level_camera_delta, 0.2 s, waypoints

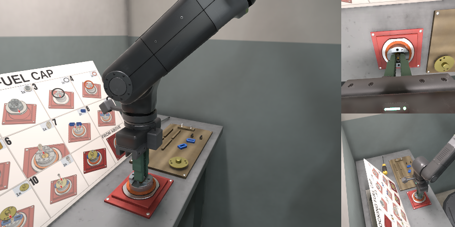R -59 301 409, -1 100 0, 38 0 93, 9. Base. Camera 344, 1 35 94, 100 -2 0

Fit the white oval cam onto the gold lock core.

R506480511500501499505 B500500500
